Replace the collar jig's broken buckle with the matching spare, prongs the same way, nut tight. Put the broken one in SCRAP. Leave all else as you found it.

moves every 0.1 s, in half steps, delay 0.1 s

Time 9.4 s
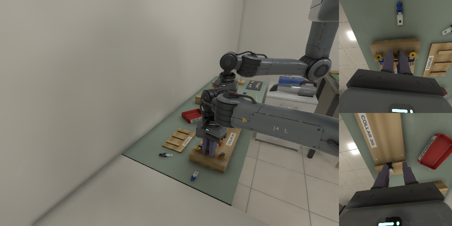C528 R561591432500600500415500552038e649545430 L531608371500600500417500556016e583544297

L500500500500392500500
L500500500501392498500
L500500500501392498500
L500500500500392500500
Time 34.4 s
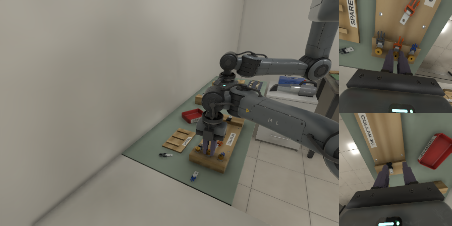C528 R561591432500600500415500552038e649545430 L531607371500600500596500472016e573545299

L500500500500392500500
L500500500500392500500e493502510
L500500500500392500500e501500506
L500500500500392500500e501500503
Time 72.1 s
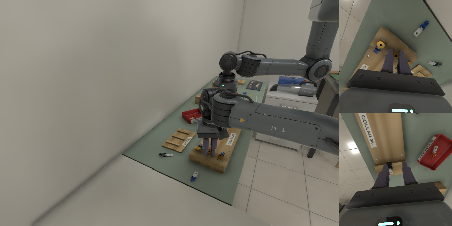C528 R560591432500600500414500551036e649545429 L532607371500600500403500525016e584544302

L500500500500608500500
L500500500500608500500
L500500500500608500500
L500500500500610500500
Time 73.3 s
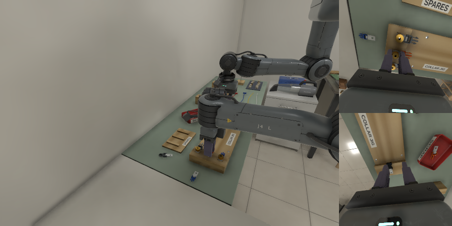C528 R560591432500600500414500551036e649545429 L532607371500600500550500586027e582546310

hold
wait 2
L500500500500454500500
L500500500500406500500
L501500498500392500500
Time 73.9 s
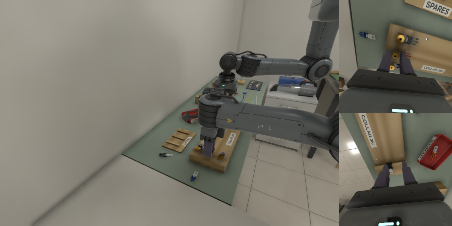C528 R560591432500600500414500551036e649545429 L531607371500600500528500596027e583545307

L500500500500392500500
L498500499500392500500
L500500500500392500500
L500500500500392500500
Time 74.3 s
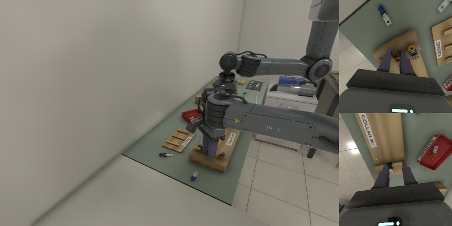C528 R560591432500600500414500551036e649545429 L531607371500600500447500585027e584544302

L500500500500392500500
L500500500499392502500
L500500500499392502500
L500500500500392500500
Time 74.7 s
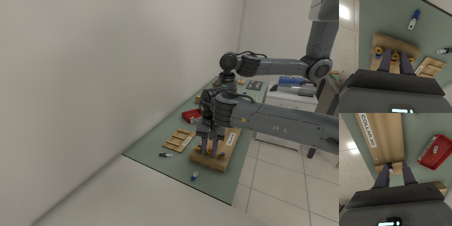C528 R560591432500600500414500551036e649545429 L532607371500600500402500518027e583544298

L500500500500390500500
L500500500500392500500
L498500499500392500500
L500500500500392500500
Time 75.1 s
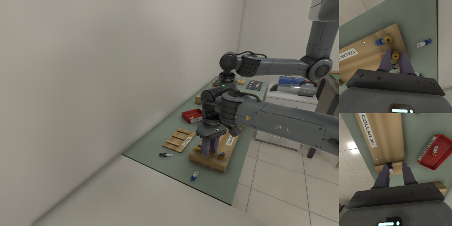C528 R560591432500600500414500551036e649545429 L532607371500600500421500439027e582543296

L500500500500392500500
L500500500500392500500
L500500500500392500500
L500500500500392500500
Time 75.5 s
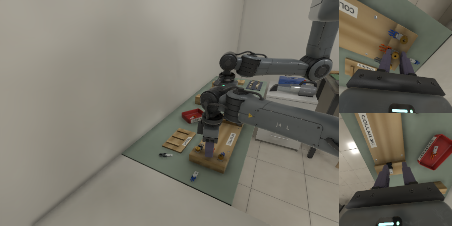C528 R560591432500600500414500551036e649545429 L532607371500600500493500400027e580544296

L500500500498392499500
L500500500498392499500
L500500500500392500500
L500500500500392500500
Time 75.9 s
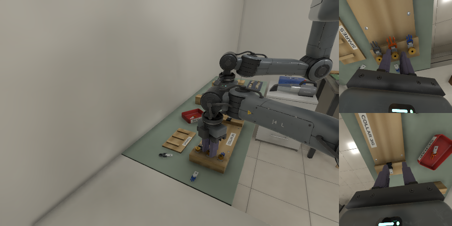C528 R560591432500600500414500551036e649545429 L532607371500600500569500428027e577544298

L500500500500392500500e470506516
L499500502500392500500
L500500500498392499500e479502510
L501500498498392499500e487500501
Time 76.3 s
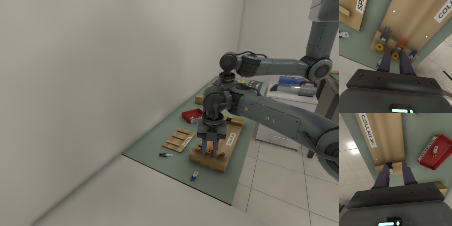C528 R560591432500600500414500551036e649545429 L531607371500600501600500503027e572546301

L498500499500392500500e496500499
L499500502500390500500e497500501
L500500500500398500500e494500501
L500500500500438500500
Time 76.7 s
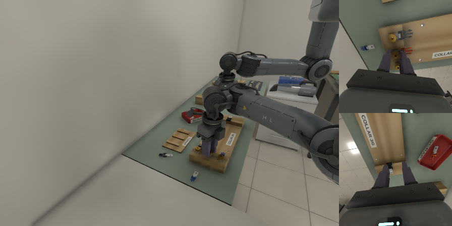C528 R560591432500600500414500551036e649545429 L532607371500600500565500576027e571546301

L500500500
hold
L500500500498500499473
hold
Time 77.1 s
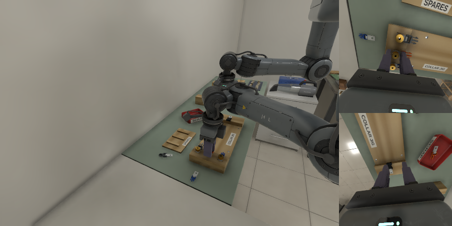C528 R560591432500600500414500551036e649545429 L532607371500600500550500586027e570546301

hold
hold
hold
hold
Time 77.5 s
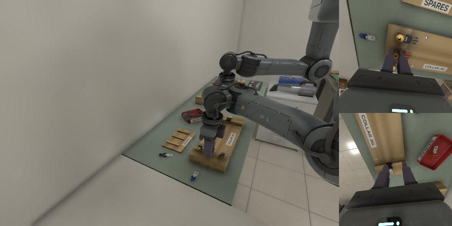C528 R560591432500600500414500551036e649545429 L531607371500600500550500586016e569546301

L501500498500508500500
L501500498502546501500
L501500498500588500500
L500500500500606500500
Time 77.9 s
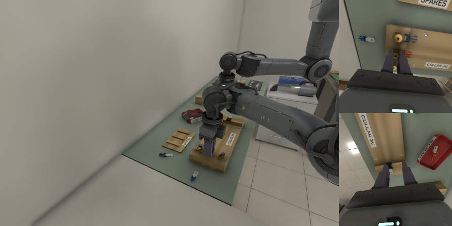C528 R560591432500600500414500551036e649545429 L531607371500600500570500572016e572546300

L500500500500610500500
L500500500500610500500
L500500500500610500500
L500500500502610501500
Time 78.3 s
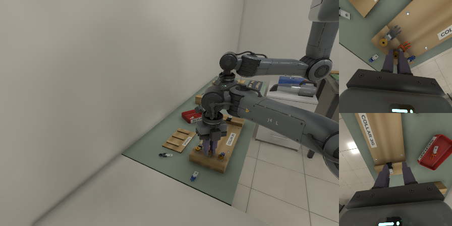C528 R560591432500600500414500551036e649545429 L531607371500600500600500496016e576545297

L500500500502608501500
L500500500500608500500
L500500500500608500500
L500500500500608500500
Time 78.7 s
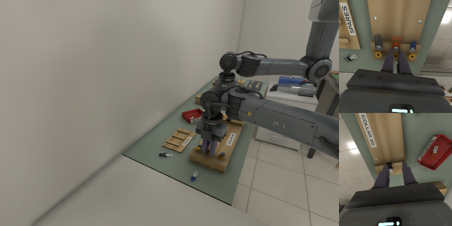C528 R560591432500600500414500551036e649545429 L531607371500600500564500423016e580544296

L500500500500608500500
L500500500500608500500
L500500500502608501500
L500500500502608501500
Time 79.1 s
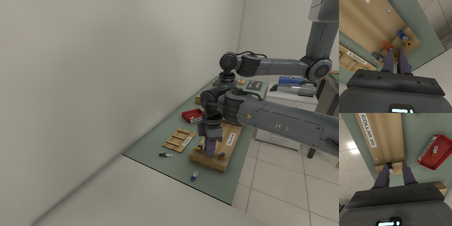C528 R560591432500600500414500551036e649545429 L532607371500600500485500401016e582544296

L500500500500608500500
L500500500500608500500
L500500500500608500500
L500500500500608500500
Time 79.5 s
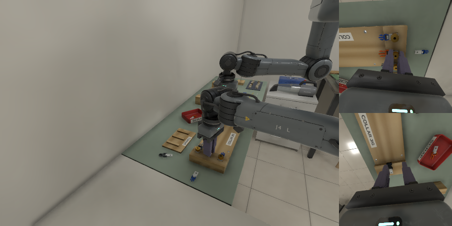C528 R560591432500600500414500551036e649545429 L532607371500600500417500444016e584544298

L500500500500610500500
L500500500500608500500e497504522
L500500500500608500500
L500500500500608500500
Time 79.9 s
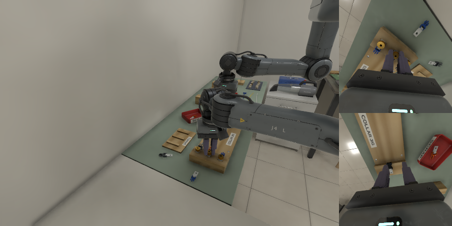C528 R560591432500600500414500551036e649545429 L532607371500600500403500525016e584545303

L500500500502608501500
L500500500502608501500
L500500500500608500500
L500500500500608500500e493502514
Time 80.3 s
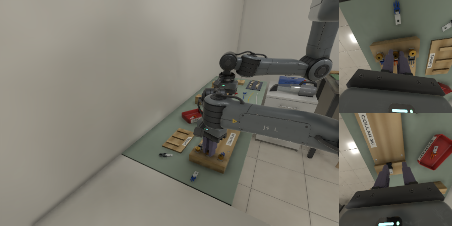C528 R560591432500600500414500551036e649545429 L532607371500600500454500589016e583545308

L500500500502608501500e493502503
L500500500502610501500e496502499
L500500500500602500511e499502497
L500500500500562500500
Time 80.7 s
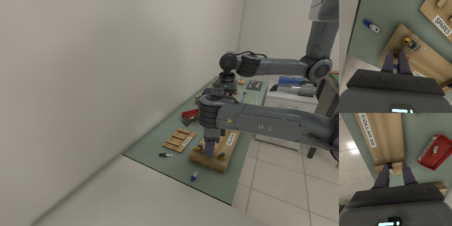C528 R560591432500600500414500551036e649545429 L532607371500600500534500594016e582545309

hold
L500500500500502500500
hold
hold
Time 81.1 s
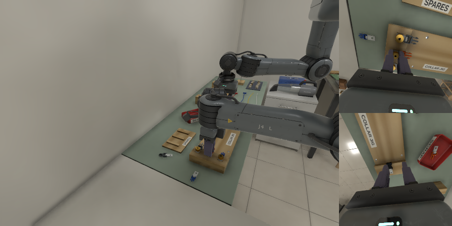C528 R560591432500600500414500551036e649545429 L532607371500600500551500586016e582545309

hold
hold
hold
hold
L500500500500454500500
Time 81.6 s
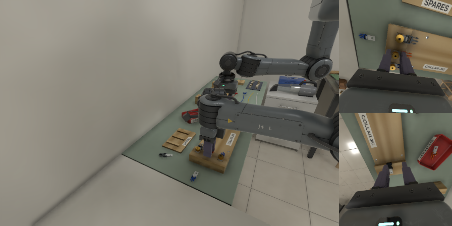C528 R560591432500600500414500551036e649545429 L531607371500600500550500586027e582545309

L500500500500408500500
L501500498500392500500
L500500500500390500500
L500500500500392500500
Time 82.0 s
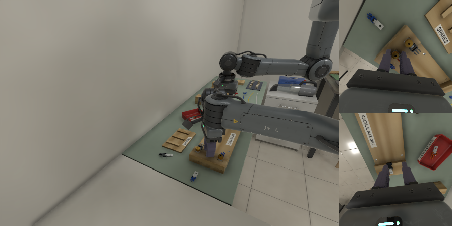C528 R560591432500600500414500551036e649545429 L532607371500600500476500597027e584545304

L500500500499392502500
L500500500500392500500
L498500499500392500500
L500500500500392500500
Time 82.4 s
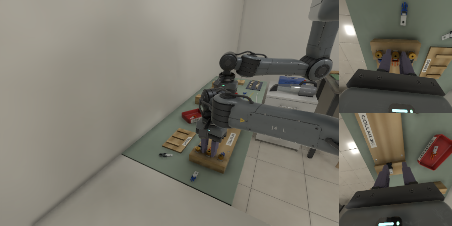C528 R560591432500600500414500551036e649545429 L531607371500600500412500547027e584544299

L500500500500392500500
L500500500500392500500
L500500500500392500500
L500500500500392500500
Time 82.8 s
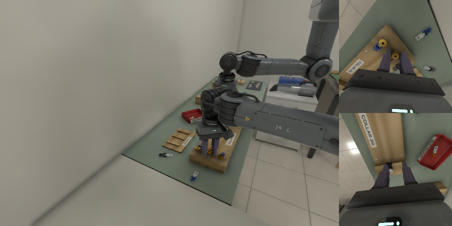C528 R560591432500600500414500551036e649545429 L532607371500600500406500466027e583543297

L500500500500392500500
L500500500498392499500
L500500500498392499500
L500500500500392500500
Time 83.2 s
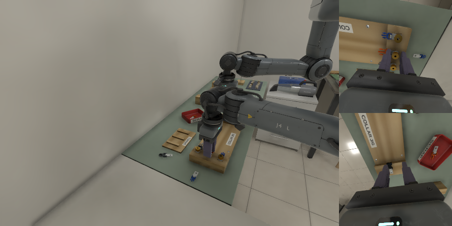C528 R560591432500600500414500551036e649545429 L532607371500600500462500407027e581543296

L500500500500392500500
L500500500500392500500
L498500499500392500500
L498500499500392500500
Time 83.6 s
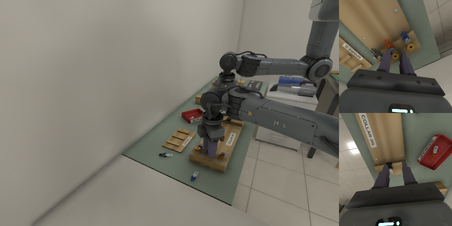C528 R560591432500600500414500551036e649545429 L531607371500600500543500410027e578544297

L500500500498392499500
L500500500498392499500
L500500500500392500500
L500500500500392500500
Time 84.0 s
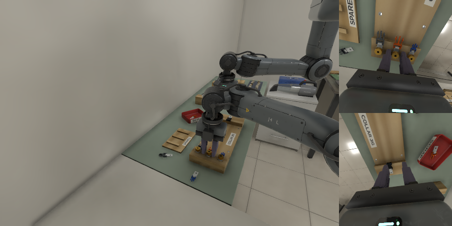C528 R560591432500600500414500551036e649545429 L531607371500600500596500472027e575545300

L502500501498392499500
L499500502498390499500e482502502
L498500499500392500500e496500495
L502500497500392500500e498500499
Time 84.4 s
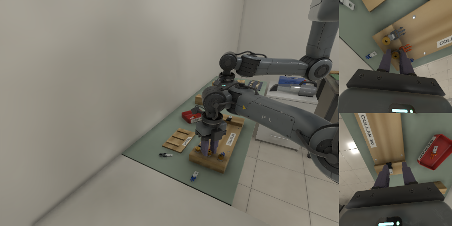C528 R560591432500600500414500551036e649545429 L531607371500600500585500553027e572546301

L500500500500398500500e496500502
L499500502500438500500
L499500502500480500500
L500500500
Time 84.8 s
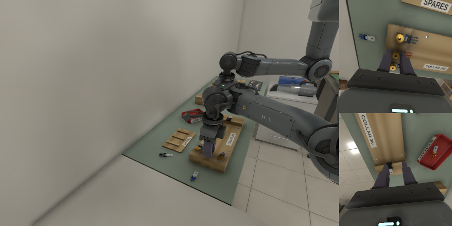C528 R560591432500600500414500551036e649545429 L531607371500600501550500586027e571546302

L500500500498500499473
hold
L500500500
hold
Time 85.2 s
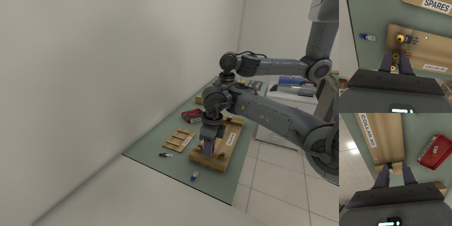C528 R560591432500600500414500551036e649545429 L531607371500600500550500586016e569546302

hold
hold
L501500498500508500500
L501500498500546500500
L501500498500588500500
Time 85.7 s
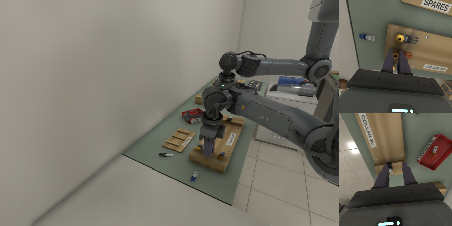C528 R560591432500600500414500551036e649545429 L531607371500600500556500583016e570546301

L501500498502608501500
L501500498502610501500
L501500498500610500500
L501500498500610500500
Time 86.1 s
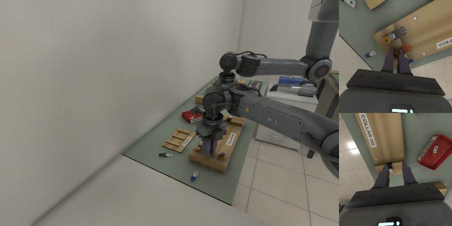C528 R560591432500600500414500551036e649545429 L531607371500600500598500518016e576545298

L501500498500610500500
L500500500500610500500
L500500500499610502500
L500500500499610502500
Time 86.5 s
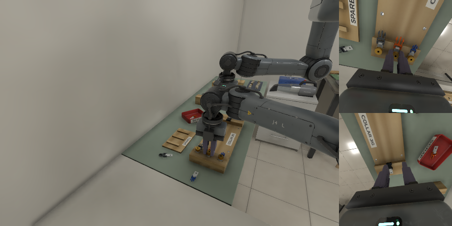C528 R560591432500600500414500551036e649545429 L532607371500600500579500438016e579544296

L500500500500610500500
L500500500500608500500
L500500500500608500500
L500500500500608500500
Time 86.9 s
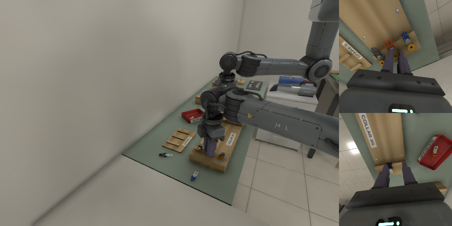C528 R560591432500600500414500551036e649545429 L532607371500600500506500400016e581544296

L500500500500608500500
L500500500500608500500
L500500500500610500500
L500500500500608500500
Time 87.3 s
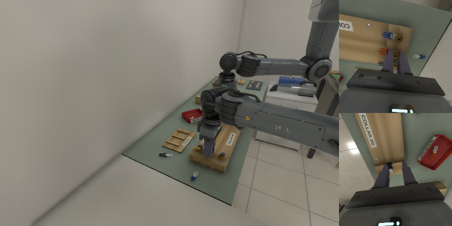C528 R560591432500600500414500551036e649545429 L532607371500600500430500428016e583544297

L500500500500608500500
L500500500500608500500
L500500500500608500500e500504526
L500500500500608500500
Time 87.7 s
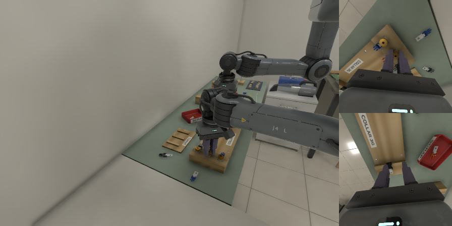C528 R560591432500600500414500551036e649545429 L532607371500600500400500504016e584544301

L500500500500608500500
L500500500500610500500
L500500500500608500500
L500500500500608500500
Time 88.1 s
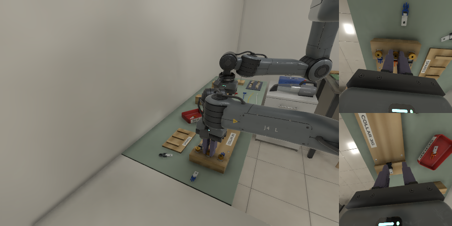C528 R560591432500600500414500551036e649545429 L531607371500600500436500577016e583545307

L500500500500608500500e495502511
L500500500500608500500e497500501
L500500500500608500500e498500499
L500500500500602500511e500500500
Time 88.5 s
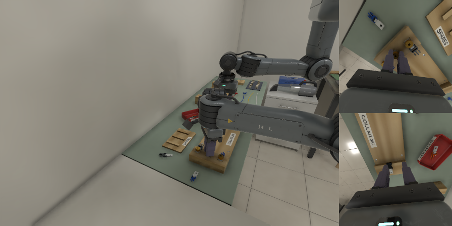C528 R560591432500600500414500551036e649545429 L531607371500600500514500599016e582546308

L500500500500562500500
L500500500500522500500
hold
hold
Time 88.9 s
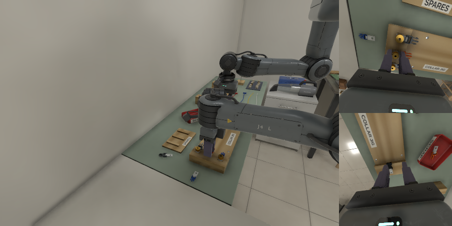C528 R560591432500600500414500551036e649545429 L531607371500600500551500586027e582546309

hold
L500500500500452500500
L500500500500406500500
L501500498500392500500
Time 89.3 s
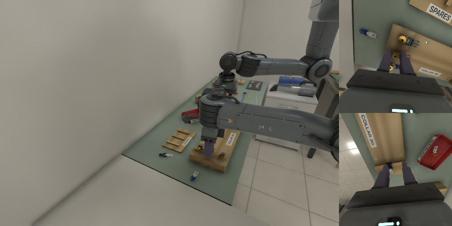C528 R560591432500600500414500551036e649545429 L531607371500600500518500598027e583545306

L500500500500392500500
L500500500500392500500
L500500500500392500500
L500500500500392500500
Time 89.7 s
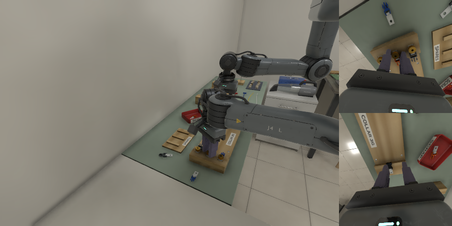C528 R560591432500600500414500551036e649545429 L531607371501600500439500579027e584544302

L500500500499392502500
L500500500499392502500
L498500499500392500500
L500500500500392500500
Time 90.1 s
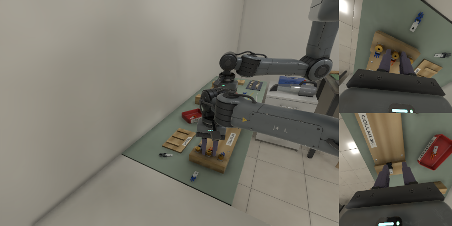C528 R560591432500600500414500551036e649545429 L531607371500600500400500508027e584544298

L500500500500392500500
L500500500500392500500
L500500500500392500500
L500500500500392500500
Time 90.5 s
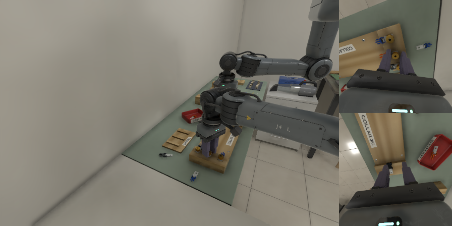C528 R560591432500600500414500551036e649545429 L532607371500600500428500431027e582543296

L500500500500392500500
L500500500500392500500
L500500500500392500500
L500500500498390499500
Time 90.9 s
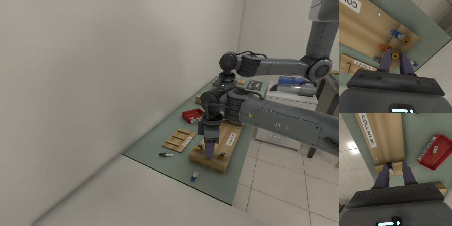C528 R560591432500600500414500551036e649545429 L532607371500600500503500400027e580544296

L500500500498390499500
L500500500500392500500
L500500500500392500500
L500500500500392500500
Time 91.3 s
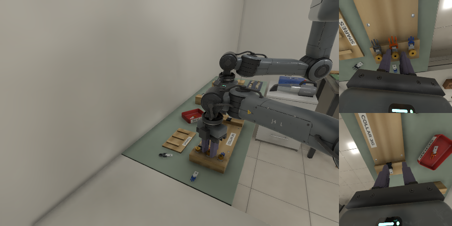C528 R560591432500600500414500551036e649545429 L532607371500600500577500436027e577545298

L500500500498394499500
L500500500498392499500
L498500499500392500500
L500500500500392500500e488502504
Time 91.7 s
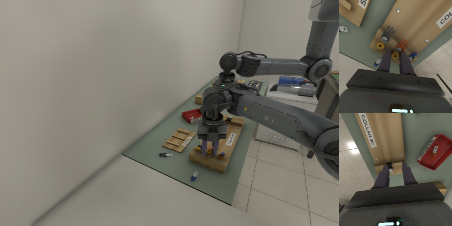C528 R560591432500600500414500551036e649545429 L531607371500600501599500514027e573546302

L502500501498392499500e492500497
L498500499498392499500e494500498
L498500499500398500500e496500502
L500500500500436500500
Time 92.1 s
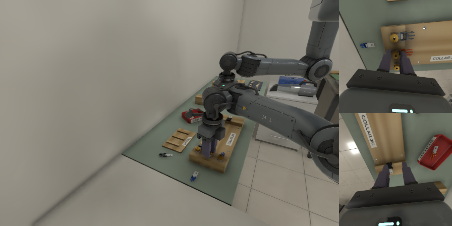C528 R560591432500600500414500551036e649545429 L531607371500600500558500581027e571546302

hold
L500500500
L500500500500500500473
hold
hold
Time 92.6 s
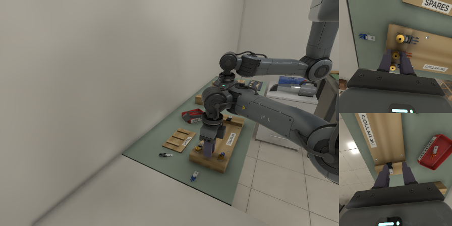C528 R560591432500600500414500551036e649545429 L531607371500600500550500587027e571546302

hold
hold
hold
hold
